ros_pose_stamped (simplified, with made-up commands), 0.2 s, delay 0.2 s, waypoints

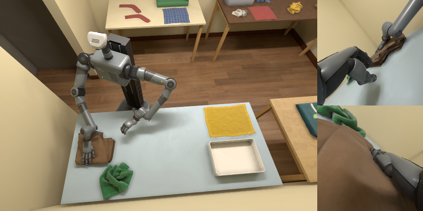R 709 64 -18, 24 10 -96, 88 39 26, 28, tips 58 103 74, 33 143 96, 6 153 102, -22 144 97. L 435 254 64, 56 -23 -80, -73 31 -60, 31, tips 17 -23 124, 26 -71 125, 6 -71 125, -15 -71 121. Base. Camera 720 690 1329, -43 -18 -88, -37 93 0
right_pose: {position: {x: 0.7085, y: 0.0635, z: -0.0176}, orientation: {x: 0.540, y: 0.831, z: 0.111, w: 0.074}}
right_gripper: {position: 0.0280}
right_thumb: {thumb_x: 0.0580, thumb_y: 0.1032, thumb_z: 0.0740}
right_index: {index_x: 0.0333, index_y: 0.1428, index_z: 0.0962}
right_middle: {middle_x: 0.0056, middle_y: 0.1527, middle_z: 0.1018}
right_ring: {ring_x: -0.0218, ring_y: 0.1437, ring_z: 0.0973}
left_pose: {position: {x: 0.4348, y: 0.2541, z: 0.0639}, orientation: {x: -0.523, y: 0.791, z: -0.263, w: 0.178}}
left_gripper: {position: 0.0308}
left_thumb: {thumb_x: 0.0165, thumb_y: -0.0234, thumb_z: 0.1239}
left_index: {index_x: 0.0257, index_y: -0.0707, index_z: 0.1248}
left_middle: {middle_x: 0.0056, middle_y: -0.0707, middle_z: 0.1247}
left_ring: {ring_x: -0.0147, ring_y: -0.0708, ring_z: 0.1214}
base: {forward: 0.0000, left: 0.0000, turn_left: 0.000}

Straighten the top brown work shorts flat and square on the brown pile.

right_pose: {position: {x: 0.7093, y: 0.0617, z: -0.0176}, orientation: {x: 0.543, y: 0.831, z: 0.102, w: 0.067}}
right_gripper: {position: 0.0262}
right_thumb: {thumb_x: 0.0576, thumb_y: 0.1030, thumb_z: 0.0741}
right_index: {index_x: 0.0332, index_y: 0.1424, index_z: 0.0977}
right_middle: {middle_x: 0.0056, middle_y: 0.1507, middle_z: 0.1032}
right_ring: {ring_x: -0.0218, ring_y: 0.1417, ring_z: 0.1003}
left_pose: {position: {x: 0.4358, y: 0.2540, z: 0.0625}, orientation: {x: -0.524, y: 0.791, z: -0.262, w: 0.177}}
left_gripper: {position: 0.0306}
left_thumb: {thumb_x: 0.0166, thumb_y: -0.0236, thumb_z: 0.1239}
left_index: {index_x: 0.0256, index_y: -0.0707, index_z: 0.1248}
left_ring: {ring_x: -0.0146, ring_y: -0.0709, ring_z: 0.1214}
